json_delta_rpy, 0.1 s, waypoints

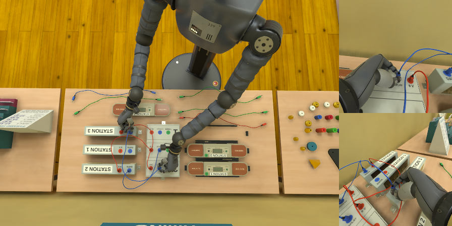R 629 -114 122, 46 53 -72, 76 -65 1, 0, tips 15 38 124, 16 60 126, 6 45 63, -10 43 55, -22 42 51. L 722 135 71, 58 -40 -71, -65 -76 -10, 0, tips 17 -36 125, 17 -58 126, 7 -45 62, -10 -43 55, -22 -42 50. Base. Camera 588 113 1261, -13 -8 -99, -51 86 0

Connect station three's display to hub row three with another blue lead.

{"right": {"position": {"x": -0.7, "y": -0.5, "z": -6.2}, "thumb": {"thumb_x": 0.9, "thumb_y": 12.6, "thumb_z": -4.5}, "index": {"index_x": 2.2, "index_y": -14.6, "index_z": -5.0}, "middle": {"middle_x": 0.0, "middle_y": 0.0, "middle_z": -0.1}, "ring": {"ring_x": -0.1, "ring_y": 0.3, "ring_z": -0.2}, "little": {"little_x": 0.7, "little_y": -1.0, "little_z": 0.7}}, "left": {"position": {"x": 0.1, "y": 0.0, "z": -5.1}, "rotation": {"roll": -0.1, "pitch": 0.0, "yaw": 0.0}, "thumb": {"thumb_x": 1.0, "thumb_y": -15.0, "thumb_z": -5.0}, "index": {"index_x": 1.3, "index_y": 14.4, "index_z": -6.1}, "ring": {"ring_x": -0.3, "ring_y": 0.2, "ring_z": 0.2}, "little": {"little_x": 0.7, "little_y": 1.0, "little_z": 0.8}}, "base": {"forward": -0.4, "left": 0.0, "turn_left": 0.0}}
